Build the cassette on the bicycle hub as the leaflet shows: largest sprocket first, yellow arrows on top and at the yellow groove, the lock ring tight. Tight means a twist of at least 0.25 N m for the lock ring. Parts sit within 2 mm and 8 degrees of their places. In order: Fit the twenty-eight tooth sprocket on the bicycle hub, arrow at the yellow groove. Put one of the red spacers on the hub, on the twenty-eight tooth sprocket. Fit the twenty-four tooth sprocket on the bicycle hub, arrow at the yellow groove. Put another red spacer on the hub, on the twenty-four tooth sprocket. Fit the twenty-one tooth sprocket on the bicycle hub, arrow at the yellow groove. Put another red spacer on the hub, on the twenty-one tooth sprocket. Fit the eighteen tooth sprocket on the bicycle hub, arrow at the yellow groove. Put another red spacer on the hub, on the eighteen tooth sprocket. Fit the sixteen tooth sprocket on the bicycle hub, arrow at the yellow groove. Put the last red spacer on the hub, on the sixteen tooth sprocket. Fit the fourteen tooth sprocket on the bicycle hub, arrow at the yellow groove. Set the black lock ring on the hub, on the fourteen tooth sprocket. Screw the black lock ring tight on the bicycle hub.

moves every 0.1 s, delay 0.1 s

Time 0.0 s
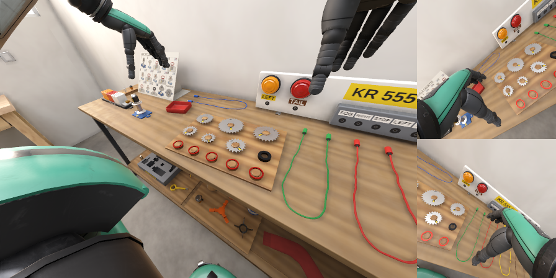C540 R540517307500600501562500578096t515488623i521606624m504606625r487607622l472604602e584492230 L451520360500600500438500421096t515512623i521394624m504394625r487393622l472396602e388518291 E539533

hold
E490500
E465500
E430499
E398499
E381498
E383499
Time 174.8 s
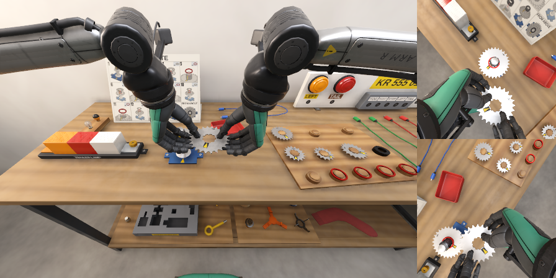C542 R505554315432570521573567512003t515543624i521564625m504556625r488556622l472558609e601511276 L488555317569571514572434479004t516456623i521433625m504442626r488443621l472441609e398512276 E500533

B498539500
B498535500
B498531500
B498526500
B499521500
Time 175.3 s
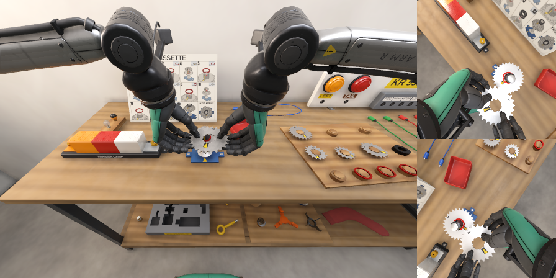C542 R505554315432570521573567512003t515543624i521564625m504556625r488556622l472558609e600511276 L488555317569571514572434479004t516456623i521433625m504442626r488443621l472441609e397513276 E500533

Rt498506498m500495497 B499516501
B500511500
hold
hold
hold
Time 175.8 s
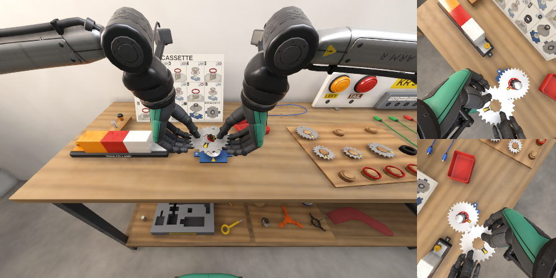C542 R505554315432570521573567512003t515543624i521564625m504556625r488556622l472558609e599511276 L488555317569571514572434479004t516456623i521433625m504442626r488443621l472441609e396513276 E500533

hold
hold
hold
R501499508500497500500 L501499506500497500500
R504499518500495500500 L503499514500495500500
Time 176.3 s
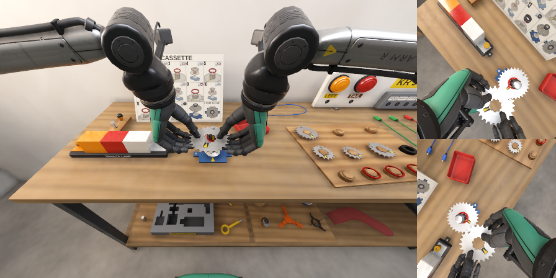C542 R505554315432570521573567512003t515543624i521564625m504556625r488556622l472558609e599511276 L488555317569571514572434479004t516456623i521433625m504442626r488443621l472441609e396512276 E500533

R506500528500492501500 L505499521500492501500
R506500533500490501500 L505499525500491501500
R506500537500489500500 L506499528500489501500
R505501538500489500500 L506500529500488501500
R505504534500490500500 L505504526500489501500
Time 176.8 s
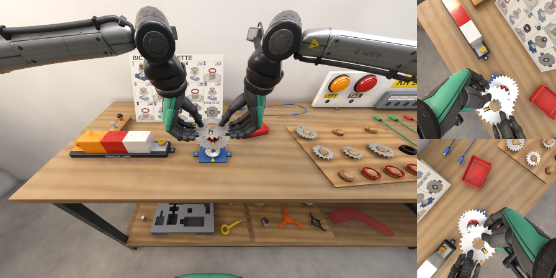C542 R508554330429569510569568523003t515543624i521564625m504556625r488556622l472558609e598515278 L490555329565572524575435491004t516456623i521433625m504442626r488443621l472441609e401512281 E500533

R504508527501491501500 L507508519500492501500e516493507
R503511516501493500500e497504503 L511513505499496502500e521462495
R501512507501495500500 L504513500500496502500e524432477
R499506501501497500500t500503498m501493496 L495506501501495501500e519441475
Lt497495498i500506499m500506497r500502499e509473486
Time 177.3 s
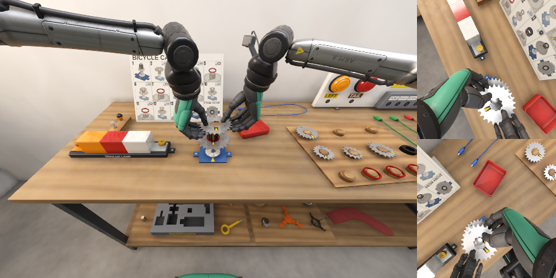C542 R509559340427569500565569532002t514544623i521565625m504557625r487556622l472558609e596518281 L493560336561573532577436500004t517455623i521432625m504441626r488442622l472441609e411498280 E500533

hold
Rt499505498m500495497
R501499501500500500500 Li500503500m501504498
hold
hold
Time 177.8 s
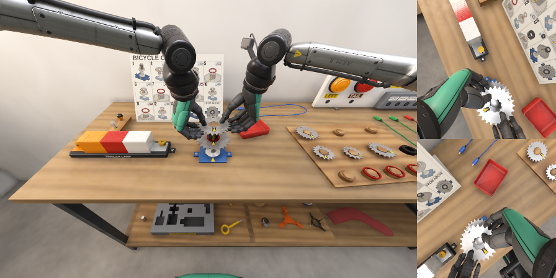C542 R509560340427569500565569533003t515542623i521564625m504556625r488556622l472558609e596518281 L492560337561572533576435502004t516457623i522433626m504442625r488443621l472441609e414491276 E500533

R501499499
hold
R500503500500500501500 L498502500500500501500
R500507499501500502500 L498505499501500502500
R500509499 L499508499501500503500
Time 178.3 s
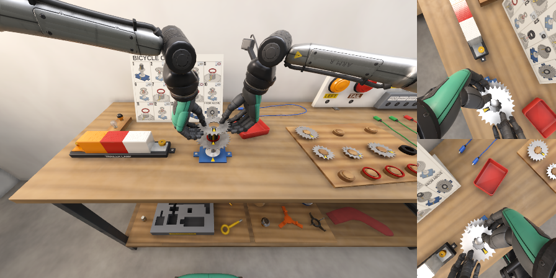C542 R508561340426568500564570533003t515542623i521564625m504556624r488556622l472558609e596519281 L491561337560573533577436502004t516457623i522433626m504442626r488443621l472441609e414492277 E500533

R501509499 L500509499
R501508500 L500508499
R501507500 L499507500
R501505500 L499505500
R501503500 L500504500e504496499
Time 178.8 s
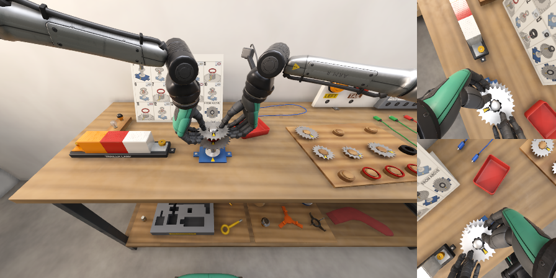C542 R509565340426567501563570533003t515542623i521564625m504556624r488556622l472558609e597521281 L491565337559574533578437501004t516457623i522433626m504442626r488443621l472441609e415492278 E500533

R501502500 L500503499e508490496
R501501501500499500500 L500502499500499500500e511485493
R500500501500500500500 L499502500e508489494
R500500500500502500500 L498501501499502501500e503495497
R500500498
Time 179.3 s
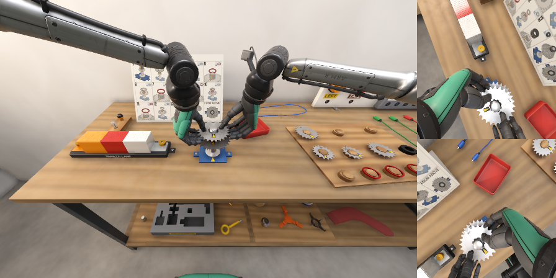C542 R508566340425567501563570533003t515542623i521563624m504556624r488556622l472558609e597522281 L491566337559573534578437501004t516457623i522433626m504442626r488443621l472441609e418488276 E500533

L498499499
R500498499500499499500 L499499497500499500500
R500498499500497499500 L500499497500497500500t500493498i500503499
R501498499 L500499498500498501500
R502499499500500500500 L501499499500501501500
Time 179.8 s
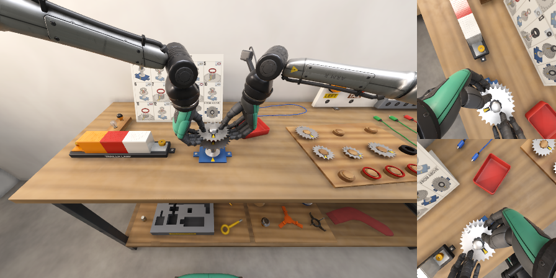C542 R508566340426567500563570534002t515542623i521564625m504556624r488556622l472558609e597521281 L491566336559573534578437502004t516457623i522433626m504442626r488443621l472441609e418488275 E500533

R502499499500502500500
R501499499 L500500500t499495498i500503499r500501500
R500500500 L499501500t499497499i500502499
Lm500504498
R501501499 L500502499
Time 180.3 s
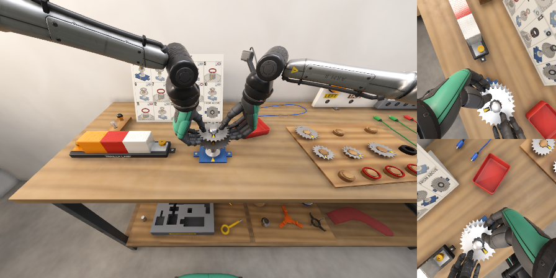C542 R508566340426567501564570533002t515542623i521564625m504556624r488556622l472558609e597522281 L491566337559574533578437501005t516457624i522433626m504442626r488443622l472441609e418488276 E500533

R501501499
R501502499 L500502499
R501502500 L500502499
hold
Rt500506499
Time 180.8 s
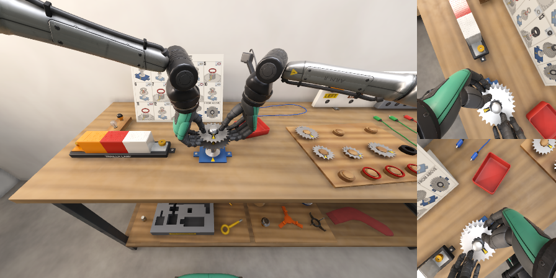C542 R508567340426567501563570533002t515542623i521564625m504556624r488556622l472558609e597522281 L491567336559574533578437501005t516457624i522433625m504442626r488443622l472441609e418488276 E500533

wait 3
R500501499 L500501500
R500503499 L500502500
L500503500
R501502500 L500502499
L500501499
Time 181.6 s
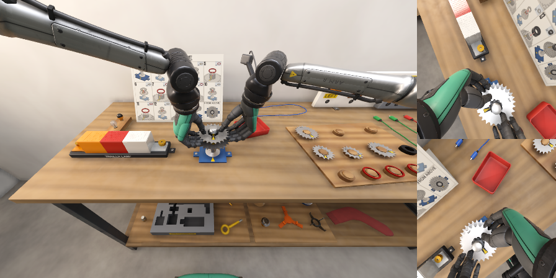C542 R508568340426567501563570533002t515543624i521564625m504556625r488556622l472558609e597522281 L491568337559574533578437501005t516457624i522433625m504442626r488443622l472441609e418488276 E500533

hold
hold
R500500499t500504498m501496498 Lt500497499i499502500m500503499
Rt500501500i500499500m500499500 Lt500499500i500501500m500501500r500501500
Rt500499500i500501500m500501500r500501500l500501500 Lt500501500i500499500m500499500r500499500l500499500
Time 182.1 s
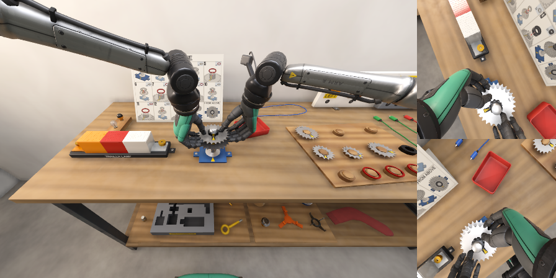C542 R509569340426567501563570533002t515543624i521564625m504556625r488556622l472558609e597523281 L491569337559574533578437501005t516457624i522433625m504442626r488443622l472441609e418489276 E500533

Rt500499500i500502500m500502500r500502500l500502500 Lt500502500m500499500r500498500l500498500
Rt500498500i500502500m500502500r500503500l500503500 Lt500503500i500498500m500498500r500497500l500497500
Rt500497500i500502500m500503500r500503500l500503500 Lt500503500i500497500m500497500r500497500l500497500
Rt499491500i500506500m500507500r500507500l500507500 Lt500508500i500494499m500494499r500493500l500494500
Rt499483500i500508500m500512500r500509500l500509500 Lt499513500i500491499m500493499r500492500l500493500
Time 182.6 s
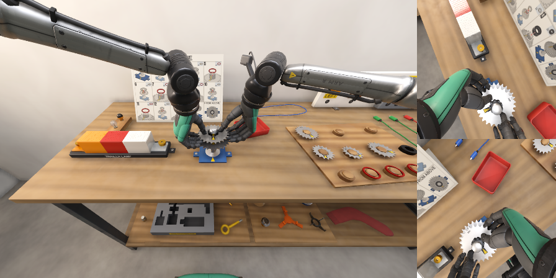C542 R508569340426567501564570533006t515541624i521567625m504557625r488559622l472561609e597523281 L491569336559574533578437501010t516460624i522430626m504439626r488440622l472438609e418489276 E500533

Rt500487501i500506501m500514501 Li499491500l500494500
Rt500486501i500502500m500514502r500506500 Lt499508500i499492500m500496500r500494500
Rt500488501m499513502r500505501 Lt499508501
R500503500t500493501m499510502r500505501 L499502500t499509502i499494501r500497500
R502503500 L498502499t499509502i499494501
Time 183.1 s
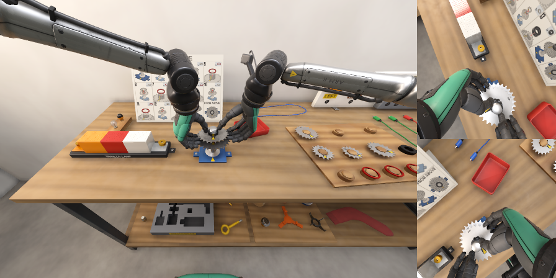C542 R509568340426567501564569533026t515528623i521573625m504566623r488566621l472570609e597522281 L491568337559574533578438501026t515469623i521424624m504433625r488433621l472431609e418488277 E500533

R504503500m499509503 L496502498
R506504500t499495501r499506501 L494502497t500503501i500493501
R509503500m499508504 L491502495
R512503500t500502500 L489501494t500497500i501498501r500501500e492497493
R514502500t500504500i500498501r500501500 L488500494i501506499
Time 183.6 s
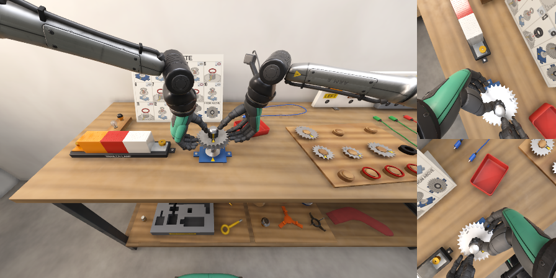C542 R511568340426567501564570533034t515522625i521573625m504568624r487570622l472570609e599523280 L489568335559574533578438501036t515477625i520418626m504434624r488431621l472431609e416488275 E500533

R514501499i500496501m500504502r500497500 L488500494t500497499i500508499m500499501
R509499499i500495500m501495499 L492500495i500508499
Ri500495500m501492498 Li500506500m500501500
R500500500 Li500505501
Ri500499500 Li500505500
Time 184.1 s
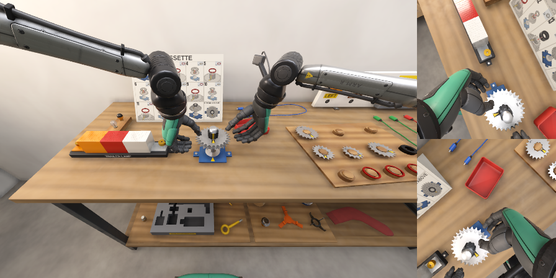C542 R517568340426567501564570533029t515526625i521568625m504571627r487569622l472570609e602524277 L484569332559574533578437501029t515474624i521427625m504432626r488432621l472431609e412487272 E500533

Li500504500
hold
hold
R507492495 L490492496
R514485490500499500500 L481485493
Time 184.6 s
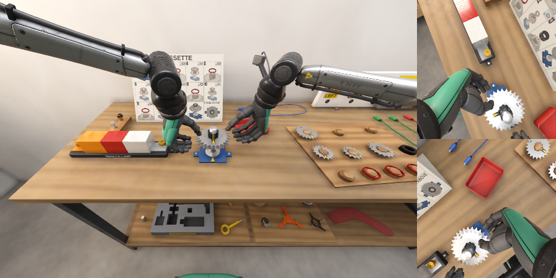C542 R517569340426567501564570533027t515526625i521567625m504568626r487568622l472570609e602524277 L484569332559574533578438501026t515474624i521433625m504432625r488432621l472431609e412487272 E500533

R519481487500497499500 L476480491500503501500e472506485
R519482487500494496500 L477482490499507503500e472511488
R518485489501487492500 L477484493497515507500e475516493
R517488490502481488500 L477488495496522511500e481514495
R518489490503476485500 L476489495496528514500
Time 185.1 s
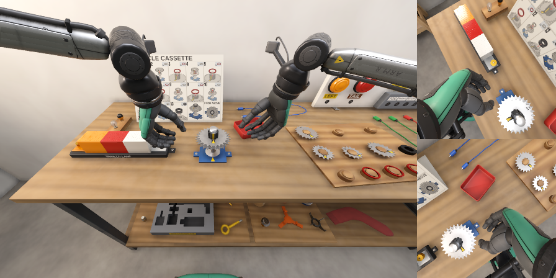C542 R526561334432573493564565542027t515526625i521567625m504568626r487568622l472570609e607522271 L472560328558578523581443491026t515474624i521433625m504432625r488432621l472431609e400491266 E500533

R520489488504473483500 L474490493497531515500e486509493
R522490485506471482500 L473490491499532516500e484512493
R522491483508471483500 L472492489500533517500
R522493483510471484500 L473493489502533517500
R522494483511471486500 L473494489504533516500e479515484
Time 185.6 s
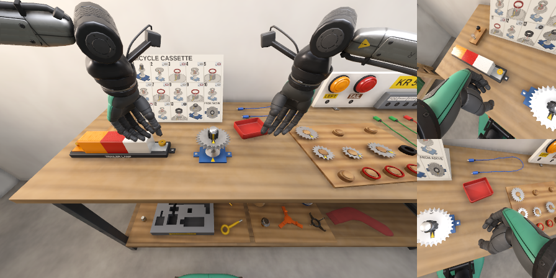C542 R538557326464590476551540576027t515526625i521567625m504568626r487568622l472570609e609518268 L458556323538592493577464447026t515474624i521433625m504432625r488432621l472431609e392497262 E500533

R522494482513470487500 L473495489506533515500e476519480
R522495481514471488500 L473495488508533514500
R523495481515472490500 L473495487510532513500e472529470
R522495482515473492500 L474495487510531512500e472536468
R519496485513477494500 L478496489509526510500e476536469
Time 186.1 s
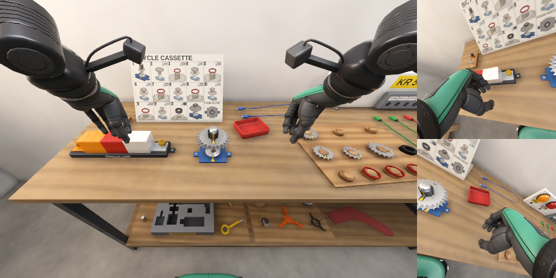C542 R551554318494599490512511599027t515526625i521567625m504568626r487568622l472570609e619522252 L443554316509599493541490409026t515474624i521433625m504432625r488432621l472431609e379507250 E500533

R515497488511482496500 L483497492508520507500
R508499494506490498500 L490498495505512504500
R503499498502496499500
hold
hold
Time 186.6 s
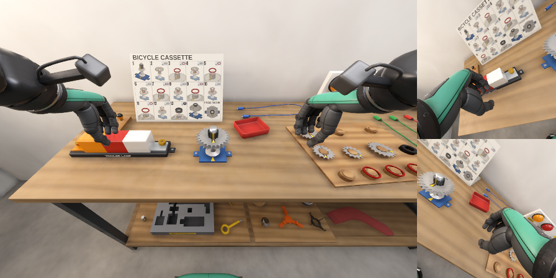C542 R556553314501600502490498600027t515526625i521567625m504568626r487568622l472570609e624527238 L436552314499600502517502402026t515474624i521433625m504433625r488432621l472431609e372519239 E500533

hold
L500500500
Rt500499500i500502501
R500500500t500492501i500511502m500506501r501494497l501499500
Rt500478502i501521502m501519502r502479484l504486495
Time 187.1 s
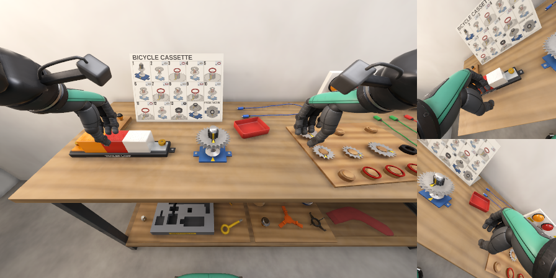C542 R556553314500600502491498600028t515525625i521569626m504568626r487568622l472570609e624527238 L436553314499600502518502402026t515474624i521433625m504433625r488432621l472431609e372519240 E500533

Rt500468499i502531499m502529501r502473467l507471479
Rt500470497i502528497m502530499r502479452l507470461
Rm501522497l503484460
Ri501507498r500499478l500497471
Rr500500496
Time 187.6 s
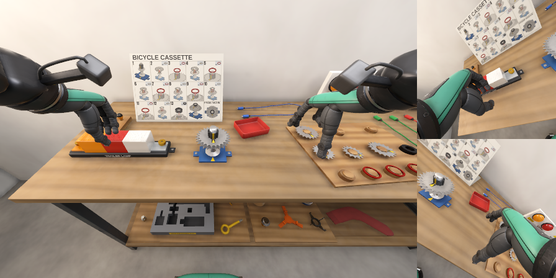C542 R556553314500600502491498600096t515489624i523604625m506604626r490539571l479538568e624527238 L436553314499600502518502402026t515474624i521433625m504432625r488432621l472431609e372519240 E500533

Rm500501500r500500498l500500496
Rr500500498l501500498
Rr500500498 Lt500501501i500498501
Rl500500499 Lt500509502i501489502m500494501r500505498l501501500
Rr500501499 Lt500522502i501479502m501481502r501521485l503513495
Lt500532499i502468499m502470501r502527467l507528479
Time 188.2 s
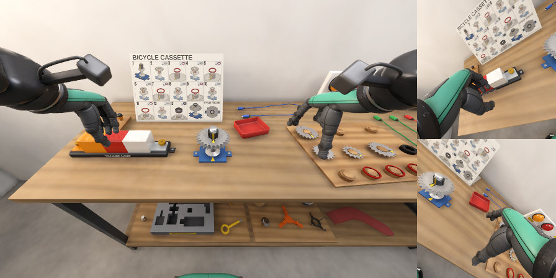C542 R556553314500600502491498600096t515488623i524606624m506606625r490539567l479539559e624527238 L436553314499600502518502402035t515478626i521427627m504430626r488435620l473431609e372519240 E500533

Lt500530497i502472497m502469499r502521457l507529461
Lm502478498r502509463l503515460
Lm501489498r501501477l500503475
Lr500500490l500500490
Lr500500495l500500495
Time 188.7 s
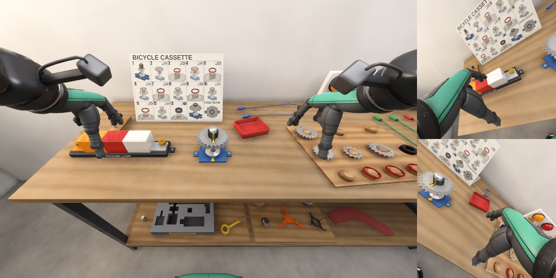C542 R556553314500600502491498600096t515488623i524606624m506606625r490540566l478539559e624527238 L436553314499600502518502402096t515511623i524395624m506394625r490460569l478461564e372519240 E500533

B500498500
B499494500
B499488500
B498481500
L503499499500500500500 B497475500
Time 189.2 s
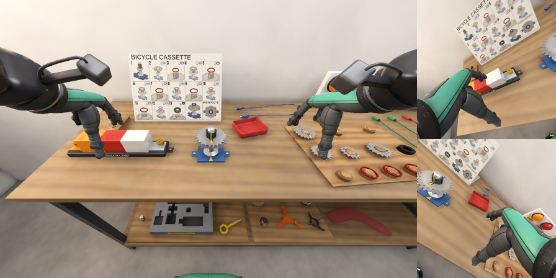C542 R556553314501600502491498600096t515488623i524606624m506606625r490540566l478539559e624527238 L436553314499600502518502402096t515512623i524395624m506394625r490460566l478461560e372519240 E500533

B496469500
B496463499
B496458499
B495453500
B494449500
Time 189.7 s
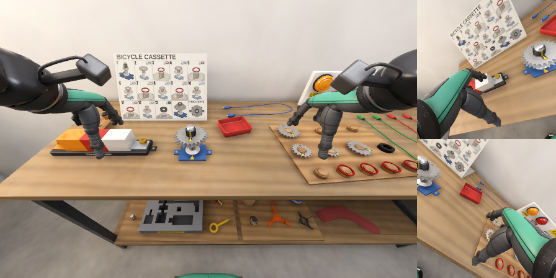C542 R556553314501600502491498600096t515488623i524606624m506606625r490540566l478539559e622527238 L436553314500600502518502402096t515512623i524395624m506394625r490460566l478461560e370519240 E500533

B494445500
B494443499
B494440499
B493439499
B493438500
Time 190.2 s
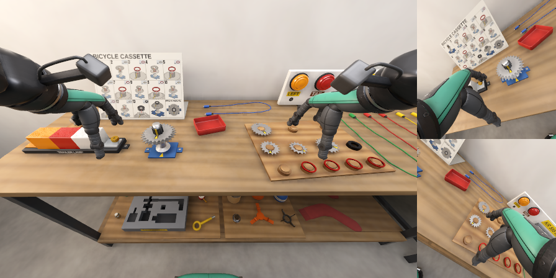C542 R556553314501600502491498600096t515488623i524606624m506606625r490540566l478539559e621527238 L436553314499600502518502402096t515512623i524395624m506394625r490460566l478461560e369519240 E500533

B493438500
B493438500
B493440499
B494442499
B494445499
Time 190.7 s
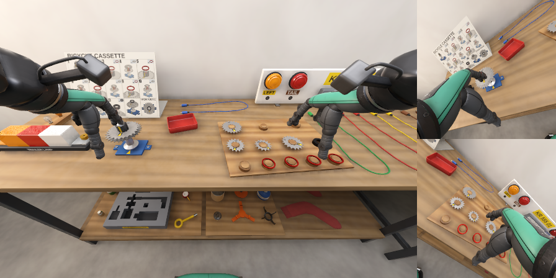C542 R556553314500600502491498600096t515488623i524606624m506606625r490540566l478539559e621527238 L436553314499600502518502402096t515512623i524395624m506394625r490460566l478461560e369519240 E500533

B495448500
B495453500
B495457500
B495462499
B496468500
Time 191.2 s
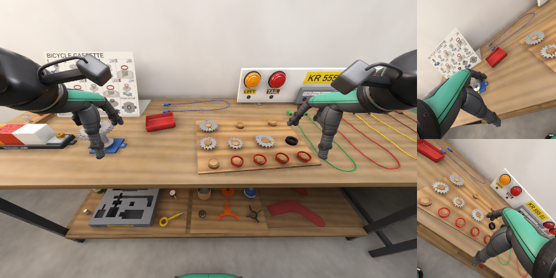C542 R556553314500600502491498600096t515488623i524606624m506606625r490540566l478539559e622527238 L436553314499600501518502402096t515512623i524395624m506394625r490460566l478461560e369519240 E500533

B498474500
B498480500
B499487499
B499494500
hold
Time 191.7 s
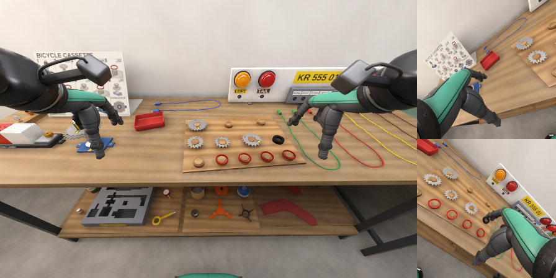C542 R556553314500600502491498600096t515488623i524606624m506606625r490540566l478539559e623527238 L436553314499600502518502402096t515512623i524395624m506394625r490460566l478461560e371519239 E500533

hold
hold
hold
hold
R491504502t500503501i500496501m500496500
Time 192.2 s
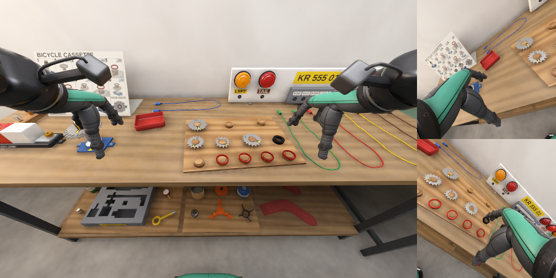C542 R556553314500600502491498600096t515488623i524606624m506606625r490540566l478539559e624527238 L436553314499600502518502402096t515512623i524395624m506394625r490460566l478461560e372519239 E500533

R479509504t500509501i500491501m500490500
R468516507t500512501i500488501m500488500
R462520510t500511500i500488500m500488500
R459528514t500511500i500489500m500488500
R461534517t500504500i500499500m500498500
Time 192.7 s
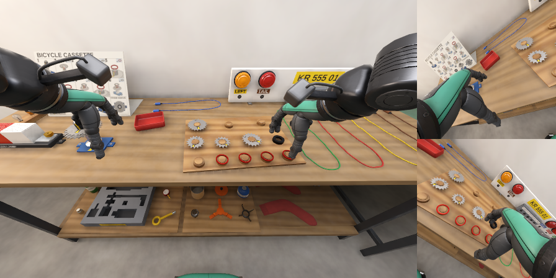C542 R543560318500600502491498600076t515501624i524591626m506593625r490540566l478539559e621525249 L436553314499600502518502402096t515512623i524395624m506394625r490460566l478461560e372519240 E500533

R469537518t501518500i500493500m500491499r500500498l501501499e481502536
R477535518500500501500t500505500i500497500m500496500r501500500l501500500e484502527
R485529516t500511500i500495500m500494500r500500499e487504520
R490522512t499496500i500499500m500500501r500500501l500500501
R495512506
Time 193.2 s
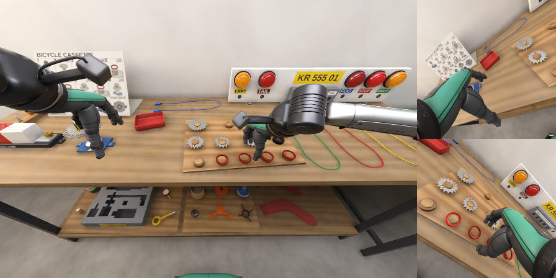C542 R530576326500600501490499600055t515514625i524585626m506584625r490540565l479539559e612525266 L436553314499600502518502402096t515512623i524395624m506394625r490460566l478461560e372519239 E500533

Rt500495500
R500500500
hold
hold
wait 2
R499505502500501500500
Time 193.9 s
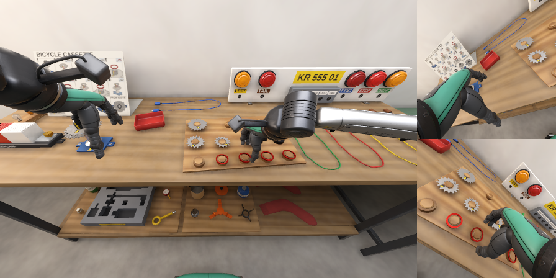C542 R529579327500600501491499600060t515509625i524584626m506585626r490540566l479539560e611526268 L436552314499600502518502402096t515512623i524395624m506394625r490460566l478461560e372519239 E500533

R499511503
R498516504
R498517503
R499515502500500499500
R500512501
